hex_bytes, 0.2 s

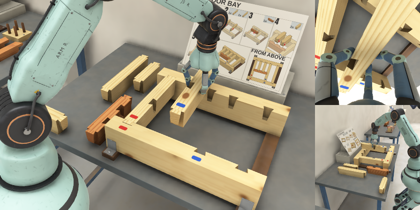R 163 606 863, 1 100 7, 88 2 -48, 43, tips 0 -41 147, 20 14 144, -18 14 144. Base. Camera 823, 2 62 78, 100 -3 0

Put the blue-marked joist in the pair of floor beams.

75AA847F2800800800CDB800800800800800800800800800800800800
